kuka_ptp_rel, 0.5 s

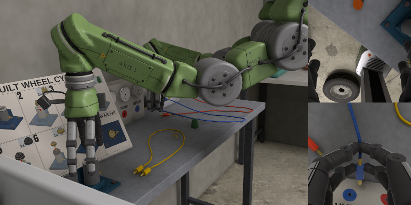R joints 15 10 35 59 132 132 35, 542 -325 71, -1 0 -100, 15 99 0, 0, tips 19 -5 147, 18 5 147, -18 13 146, -18 -13 145. L joints 22 15 40 63 108 162 -168, 536 377 168, 0 0 -100, 28 -96 0, 126, tips 18 74 147, 18 -74 147, -18 -74 147, -18 74 147. Torso joints 807. Base. Camera 235 976 453, 23 -94 -26, -97 -23 -4

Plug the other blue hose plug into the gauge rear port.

R: PTP_REL {A1 0.39, A2 5.59, A3 -5.89, A4 -2.44, A5 3.24, A6 -5.08, A7 13.17}
R: GRIP(0.5)
L: PTP_REL {A1 -0.01, A2 -0.18, A3 0.21, A4 0.02, A5 -0.10, A6 0.10, A7 -0.09}
